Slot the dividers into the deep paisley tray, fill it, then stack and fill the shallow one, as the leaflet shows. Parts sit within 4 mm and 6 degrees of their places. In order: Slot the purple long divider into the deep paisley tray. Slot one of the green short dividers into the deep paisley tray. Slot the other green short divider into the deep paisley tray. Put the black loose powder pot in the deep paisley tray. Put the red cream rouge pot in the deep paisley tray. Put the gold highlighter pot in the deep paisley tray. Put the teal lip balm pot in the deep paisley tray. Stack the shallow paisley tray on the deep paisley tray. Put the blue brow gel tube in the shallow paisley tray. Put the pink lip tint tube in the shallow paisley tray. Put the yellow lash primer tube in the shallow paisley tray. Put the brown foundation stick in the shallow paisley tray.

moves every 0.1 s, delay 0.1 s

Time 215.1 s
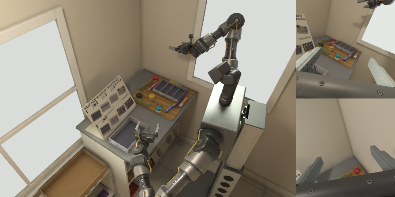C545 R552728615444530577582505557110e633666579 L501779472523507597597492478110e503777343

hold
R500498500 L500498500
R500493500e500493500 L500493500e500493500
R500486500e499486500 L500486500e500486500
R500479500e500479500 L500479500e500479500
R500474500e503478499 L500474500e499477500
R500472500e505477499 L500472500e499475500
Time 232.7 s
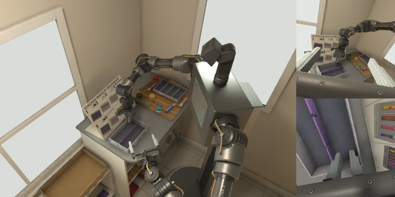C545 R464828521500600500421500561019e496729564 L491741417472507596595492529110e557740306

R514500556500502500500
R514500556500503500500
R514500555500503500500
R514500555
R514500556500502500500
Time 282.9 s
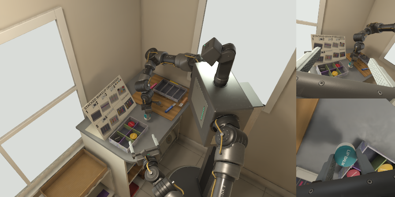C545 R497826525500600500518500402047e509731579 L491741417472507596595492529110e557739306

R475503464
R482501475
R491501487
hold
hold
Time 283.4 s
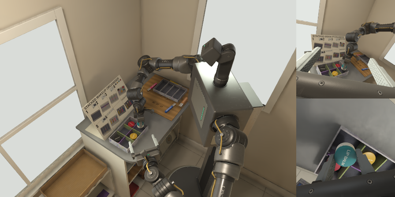C545 R485827510500600500518500402047e498734564 L491742417472507596595492529110e557740306

hold
hold
R500508500
R500516501
R501522501
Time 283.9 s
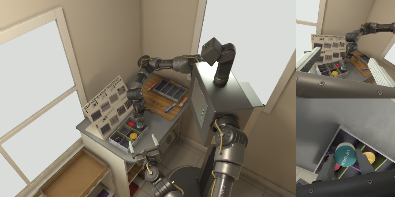C545 R485828510499600500518500402047e498734564 L491741417472507596595492529110e557740306

R500522501
R500522500
R500520500
R501515500
R500510500500500500510
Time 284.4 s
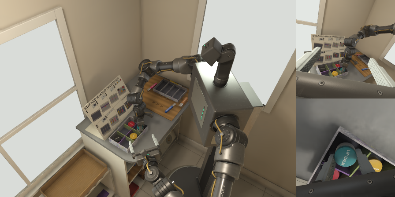C545 R485839510500600500518500402047e500741562 L491741417472507596595492529110e557740306

R500505500500500500506
hold
hold
hold
hold
R500489500
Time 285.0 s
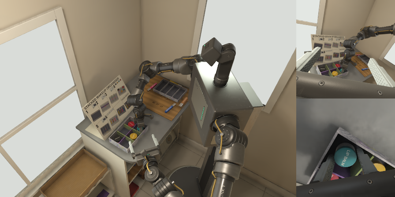C545 R485842510500600500518500402053e500742561 L491741417472507596595492529110e557740306

R500478501
R504468507501499499500e496479511
R510467517502497498472e498477515
R518475531505494496500e504480521
R526488544506491495500e511486524
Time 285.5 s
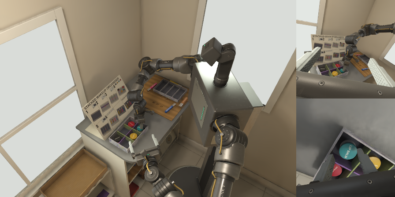C545 R487831513500600501520501402053e499736565 L491741417472507596595492529110e557739306

R530496551507489494500e512484525
R531499553507489493500e512484523
R531500553508489492500e514487523
R531500552507489492500e518492523
R531500552507489492500e520493524
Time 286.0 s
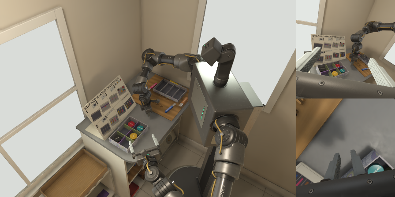C545 R501828537509599513537509408025e506728578 L491741417472507596595492529110e556740306

R532500553507489492500e521493523
R531499553507489492500
R531499553506489491500
R532500552506490491500
R532500552506490491500
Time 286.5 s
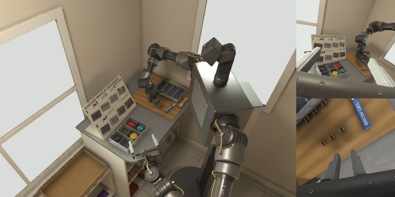C545 R516828563519594527556512418025e517725589 L491741417472507596595492529110e557740306

R531499553506490490500
R531499553505490490500
R531499552505490490500
R532499552505490490500
R530499551505490490500
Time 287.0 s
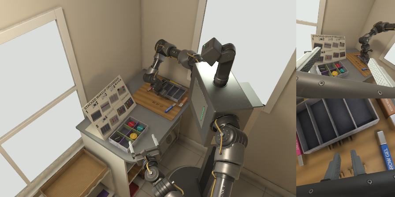C545 R532828589529587539571508430025e529722598 L491741417472507596595492529110e557740306

R530498550505491490500
R524498541504493491500
R517499529502495494500
R508500515501497497500
hold
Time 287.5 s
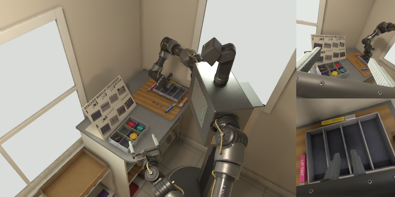C545 R545827611536580549581500441025e538720603 L491741417472507596595492529110e557740306

R500499500
hold
hold
R502509503
R505517507
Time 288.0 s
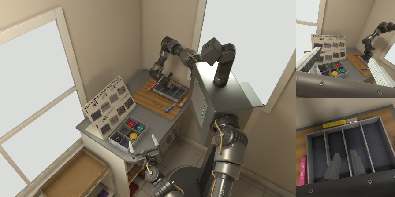C545 R546827612536579550581500442025e539720603 L491741417472507596595492529110e557740306

R506523509
R506524509
R505521507
R505516506
R503512505
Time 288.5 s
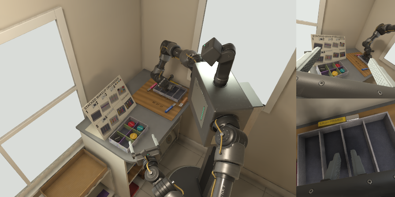C545 R549837616536579550581500441025e537725601 L491741417472507596595492529110e557740306

R503509504
R501505502
hold
hold
R500500500500500500476
hold
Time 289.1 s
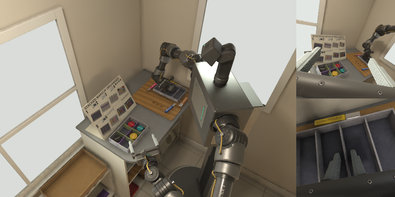C545 R550841617536579550581500442025e537728600 L491741417472507596595492529110e557740306

hold
hold
hold
hold
R500489500
R499478498500499500500e503484506
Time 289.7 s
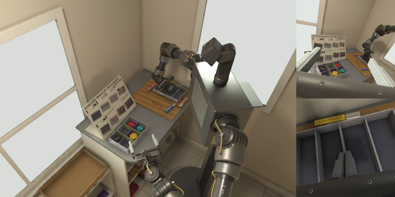C545 R550841617536579550581500442004e537728600 L491741417472507596595492529110e557740306

R494468491499497500500
R487466481497493500500
R478473468495489500500
R471485458494485501500
R465495452494482501500
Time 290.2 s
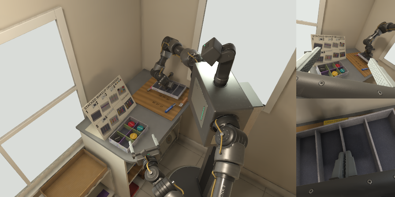C545 R545828611531581549586498449004e539719603 L491741417472507596595492529110e556740306

R463499450494481501500
R463500450494481501500
R465500450494481501500
R465500450495481501500e460508472
R465500450496481502500e454506464
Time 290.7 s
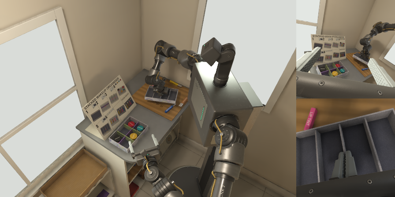C545 R527827586513587548598496479004e526724596 L491741417472507596595492529110e556740306

R463500450497481502500e451503459
R464500449498480502500e454504456
R464500450499480502500e455502451
R465499450499480502500e459500448
R464499450500480502500e462499447
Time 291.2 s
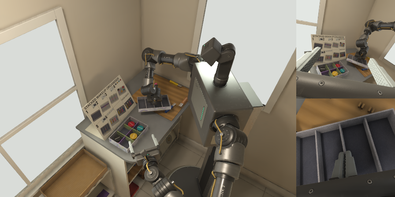C545 R509827562495589545599499513004e503726576 L491741417472507596595492529110e556739306

R464499450501481502500e465497442
R465500450502481503500e471500442
R464500450502481503500e477500445
R465500450503481503500e482501448
R465500450503481503500e484496442
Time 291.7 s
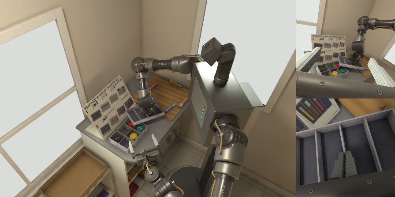C545 R491827537476588542589502546004e487726548 L491742417472507596595492529110e556740306

R465499450504481504500e487495442
R464499450505480504500e492498445
R465500450506481504500e496501450
R466500452506482504500
R473499461505486503500
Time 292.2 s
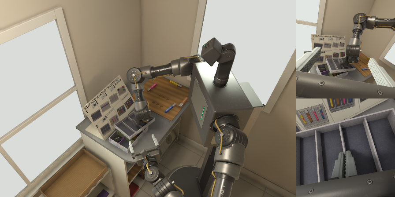C545 R473827512458583538569502572004e481725520 L491742417472507596595492529110e556740306

R481499473504490502500
R490500485502495502500
hold
hold
hold
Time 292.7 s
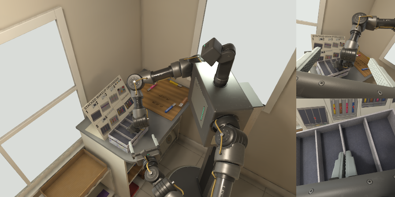C545 R464827499450579536557499582004e482726509 L491741417472507596595492529110e556740306

hold
R500504501500499500500
R500508501499499500500
R500510501
R500508501
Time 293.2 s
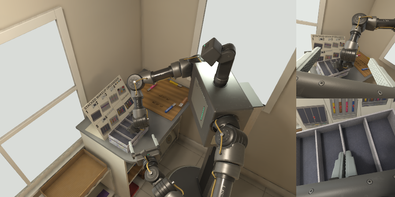C545 R464829500449579535556500583004e482727510 L491741417472507596595492529110e557740306

R500505500
hold
hold
hold
R500501500500500499513
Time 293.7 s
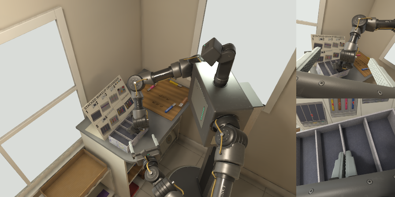C545 R464831500449579535557500582004e482729510 L491741417472507596595492529110e557740306

hold
hold
hold
R501498500
R503490498
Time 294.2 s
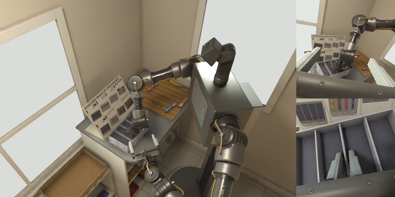C545 R464832500450579535557500582017e482729510 L491742417472507596595492529110e557740306

R507481497
R514472499498503500500e495480496
R523469504495508499520e494470492
R532477517492516498500e493468498
R539489529490522496500e495478514
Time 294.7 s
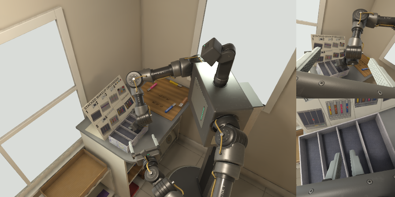C545 R471821500453581534562503578028e480721509 L491741417472507596595492529110e557740306

R543498537489526496500
R543502539489528496500
R543505539490528495500
R543505538491528495500
R542506536493528496500
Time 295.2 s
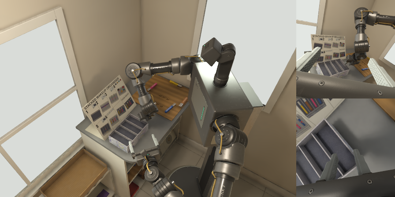C545 R492820518474590535590510542037e479716524 L491741417472507596595492529110e556740306

R543506536494529496500
R543507536496529495500
R542508537497529495500
R543510537498530496500e523512554
R542510537500529496500e528514555
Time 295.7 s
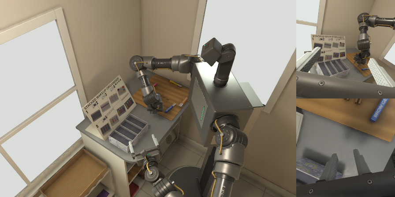C545 R513824536498594534600505493037e485720548 L491741417472507596595492529110e557740306

R542510536501529495500e535516556
R542510536502529495500e536511552
R542511536504529496500e539512548
R541511535505527496500e539511542
R534510529505522496500
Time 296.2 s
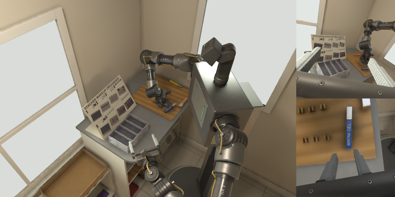C545 R534829553521592532584500446037e502727574 L491741417472507596595492529110e557739306

R524507521504516497500
R511503510502508499500
R504501503
hold
hold
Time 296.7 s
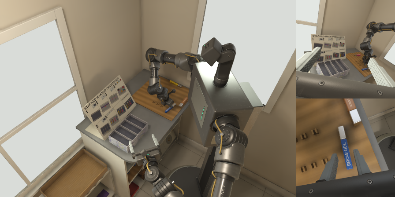C545 R542832561530590531572500431037e512729583 L491741417472507596595492529110e556740306

hold
R503510505e507507503
R506520509500499500500e515516505
R509526511e520521507
R508524509e518518506
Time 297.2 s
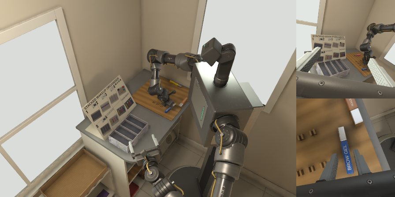C545 R544837563530590532573500431037e514732584 L491741417472507596595492529110e557740306

R506519507500500500500e513514503
R503513504
hold
R501502500
hold
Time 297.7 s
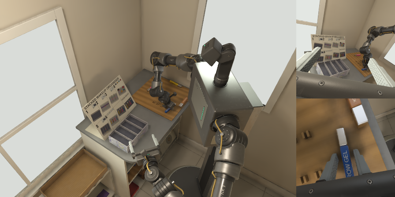C545 R546844565530590532573500431037e520738586 L491741417472507596595492529110e557740306

R501500501500500500472
hold
R500500500
hold
hold
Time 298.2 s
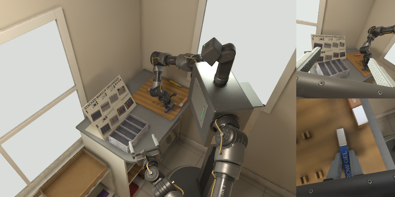C545 R546844566530590532573500431017e520738586 L491741417472507596595492529110e557740306

hold
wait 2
R500490500
R500478500
R498464498499498500500
R494458496499495500500
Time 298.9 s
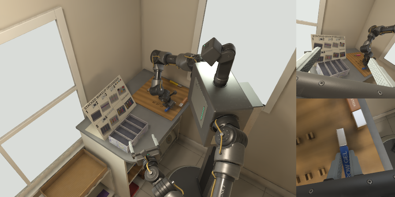C545 R546838565530590532573500432017e520735587 L491741417472507596595492529110e557740306

R484459489497489501500
R473466481495482501500e477479491
R464478475493475501500e468483479
R460490473493471502500e468490475
R459497472494470502500
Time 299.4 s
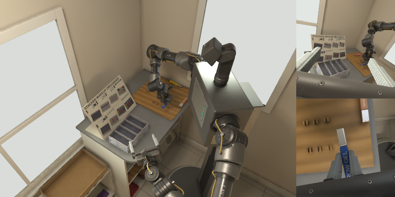C545 R535822558519593531589497455017e513725586 L491741417472507596595492529110e557740306

R459499471495470503500e472497472
R459500472496471503500e472494469
R459500472497470503500e474494468
R459501472499470503500
R459501472500471503500
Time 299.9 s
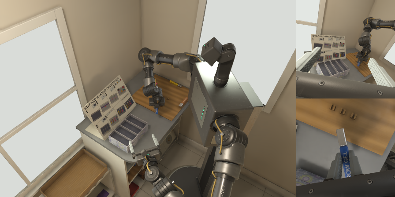C545 R514822544500596529600499505017e499722572 L491741417472507596595492529110e557740306

R459501472501471504500
R459500472502470504500
R460500472503470504500
R459501471505470504500e484498471
R459501472506471504500e486498470
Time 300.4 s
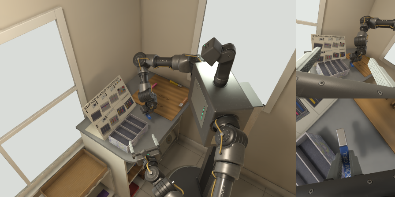C545 R494823530479594527584503554017e491723559 L491741417472507596595492529110e557740306

R460501473507472504500e488499472
R468501478506478503500e491499479
R478500484504484503500
R489500492502491502500
hold
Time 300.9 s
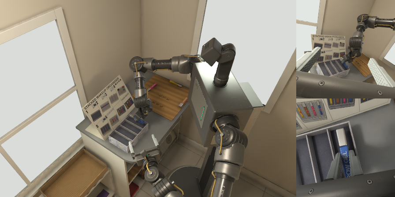C545 R478823519464590525558500582017e485722546 L491742417472507596595492529110e557740306

R500500500
hold
hold
R499507500
R499515500
R500520501500501500500
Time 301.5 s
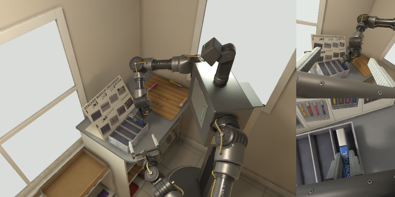C545 R477824518464590525557500582017e485723546 L491741417472507596595492529110e557740306

R500519500
R500514500
R501509500500500500510
R501504500500500500506
hold
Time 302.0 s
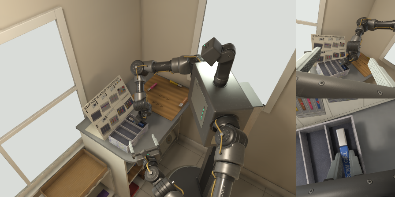C545 R477832519464590526557500582021e487729545 L491741417472507596595492529110e557740306

hold
hold
R500500500
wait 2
R502490499
R504479499500499500500
R508470505501496498500
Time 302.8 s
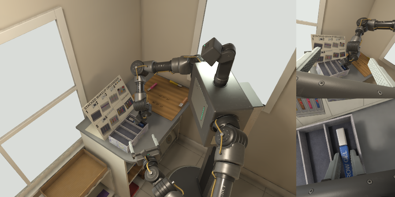C545 R477831518464590526558500582023e487728545 L491741417472507596595492529110e557740306

R512469517502492496513
R515478535502488493500
R516490548503484491500
R516499557503481490500e544490579
R515501557502480490500e558496580
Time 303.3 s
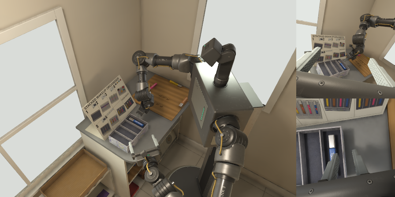C545 R483820530468592523544493590036e491718562 L491742416472507596595492529110e557740306

R515502559502479490500e566496575
R515503558502479491500
R515504557501479491500
R514504556501479491500
R514505557500478492500
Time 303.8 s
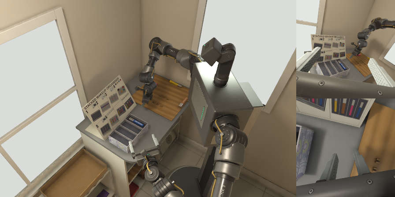C545 R491821558477596517508485599036e520715594 L491741417472507596595492529110e557740306

R515507557500478492500
R516508557500479492500
R515508556500479492500
R515508556499478493500
R515509556499478493500
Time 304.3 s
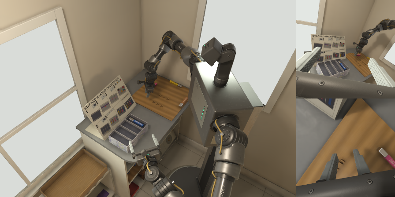C545 R498825587486599510471486595036e542710606 L491741417472507596595492529110e556740306

R515510556498479493500
R515511557498479494500
R514511556498479494500
R514511554498479495500
R511509543498483496500
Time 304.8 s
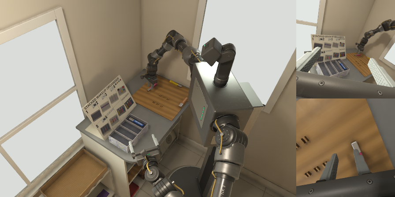C545 R506830615495600503437495578036e547710607 L491741417472507596595492529110e556740306

R509506531499488497500
R503503515499493498500
R502501506
hold
hold
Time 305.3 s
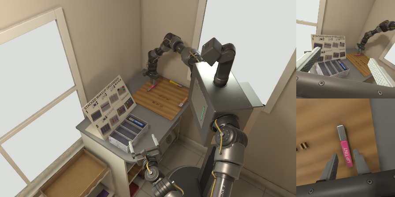C545 R509833628500600499424501564036e543714606 L491741417472507596595492529110e556740306

hold
R500511499501501500500
R499521498
R499527498
R499524499
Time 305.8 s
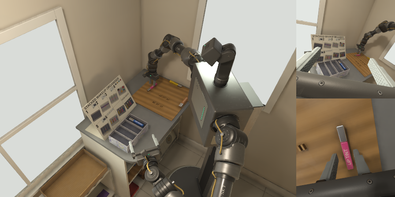C545 R510837628500600500424500565036e541717604 L491741417472507596595492529110e556740306

R500519500
R501513500
hold
hold
R499500500
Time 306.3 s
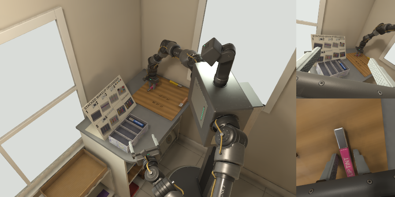C545 R510845628500600500424500565036e537724601 L491741417472507596595492529110e556740306

R499500500500500501472
hold
hold
hold
hold
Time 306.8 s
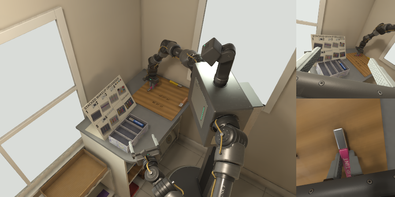C545 R509845628499600500424499565017e537723602 L491741417472507596595492529110e556740306

hold
R500490500
R500479499
R499465497500502500500
R498458492500503500500
R494459481500507499500
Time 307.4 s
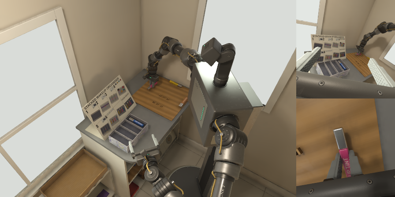C545 R509838627499600501425499566017e541717604 L491741417472507596595492529110e556740306

R490466468500510499500
R485478456499514499500
R484488450499517500500
R483495446500519500500
R483498446500519500500
